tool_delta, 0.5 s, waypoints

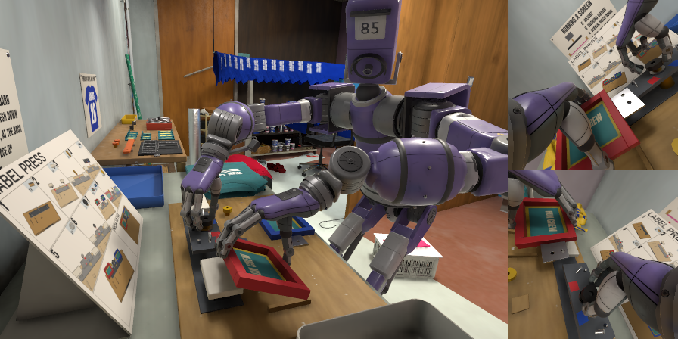R -102 295 593, 0 100 1, -47 1 -88, 42, tips 15 18 124, 24 75 125, 6 74 125, -10 40 66. L 9 285 442, -33 92 -21, 89 38 25, 96, tips 16 20 119, 21 -110 122, 4 -109 125, -12 -109 120. Base. Camera 390, 1 29 96, 100 -3 0

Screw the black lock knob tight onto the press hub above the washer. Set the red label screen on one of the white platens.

R500497503499501468492t500500500i500492500m500491500r500500500 L500500500t496485503i500516505m500515502r500507502 B500500500
